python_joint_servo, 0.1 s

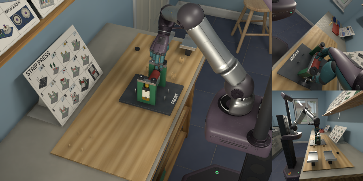R joints -2 40 -51 94 -128 -95 28, 433 -145 172, 0 -1 -100, 0 100 -1, 56, tips 7 10 124, 24 80 125, 7 81 126, -10 40 66, -22 39 60. Torso joints 655. Base. Camera 14 1202 1237, 28 -70 -66, -93 -38 0
arm.servo_j([-0.042, 0.694, -0.898, 1.642, -2.228, -1.662, 0.483])
arm.gripper.move(0.056)
arm.move_thumb(0.007, 0.010, 0.124)
arm.move_index(0.024, 0.080, 0.125)
arm.move_middle(0.007, 0.081, 0.126)
arm.move_ring(-0.010, 0.040, 0.066)
arm.move_little(-0.022, 0.039, 0.060)
torso.move(0.655)
base.move(0.000, 0.000, 0.000)

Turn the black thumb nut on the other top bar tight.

arm.servo_j([-0.039, 0.691, -0.900, 1.649, -2.231, -1.661, 0.477])
arm.gripper.move(0.059)
arm.move_thumb(0.014, 0.008, 0.125)
arm.move_index(0.024, 0.081, 0.125)
arm.move_middle(0.007, 0.081, 0.125)
arm.move_little(-0.021, 0.039, 0.060)
